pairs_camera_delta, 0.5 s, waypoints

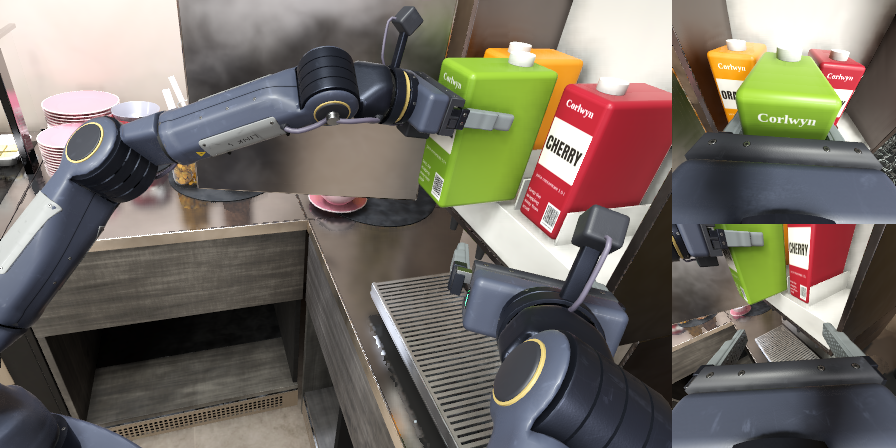R 189 46 449, 26 -25 93, 95 23 -20, 110. L 199 -155 596, 93 2 36, 29 56 -78, 78. Camera 688, 8 -83 -56

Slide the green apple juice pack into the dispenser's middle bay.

R: position x=+0 y=+0 z=+0 | L: position x=+48 y=-4 z=+14 rotation rx=+0.2 ry=+0.6 rz=-0.7 grip=-10
